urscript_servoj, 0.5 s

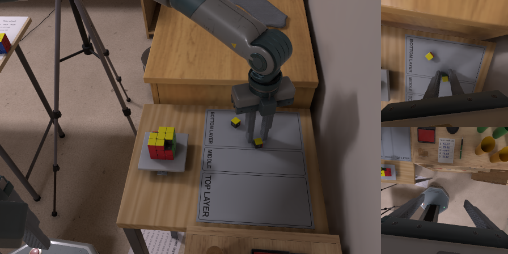R joints 100 36 -78 131 -72 98 -83, 422 -131 1196, 0 0 -100, 0 -100 0, 128. L joints 72 45 -89 75 -99 76 -38, 680 379 883, 0 0 -100, 93 36 0, 26. Torso joints 815. Base. Camera 648 -197 1603, -14 62 -77, 98 17 -5
servoj([1.7508, 0.6281, -1.3650, 2.2912, -1.2554, 1.7055, -1.4417]) # right
rq_move(0) # right
servoj([1.2604, 0.7875, -1.5473, 1.3134, -1.7354, 1.3227, -0.6594]) # left
rq_move(203) # left
set_torso([0.815])
set_base([0.000, 0.000, 0.0000])

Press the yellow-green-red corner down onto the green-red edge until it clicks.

servoj([1.2757, 0.8038, -1.5472, 1.3569, -1.7303, 1.3419, -0.6958]) # left
rq_move(236) # left
